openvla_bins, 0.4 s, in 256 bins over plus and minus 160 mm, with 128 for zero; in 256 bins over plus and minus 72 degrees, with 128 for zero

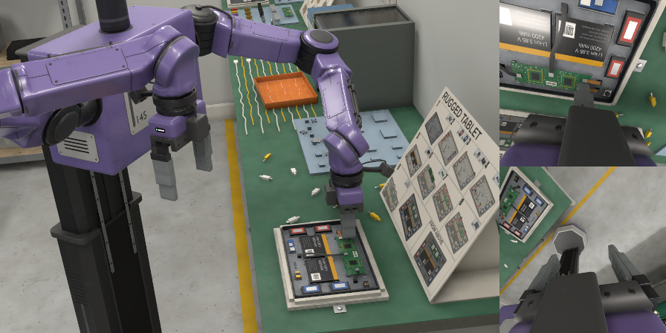R -104 18 1166, 9 88 46, -49 44 -75, 94. L 212 140 1521, 9 88 46, -6 -46 89, 0. Base. Camera 882, -8 -88 -46

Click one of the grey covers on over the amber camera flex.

128 128 128 128 128 128 255 127 120 124 128 128 128 0 128 128 128
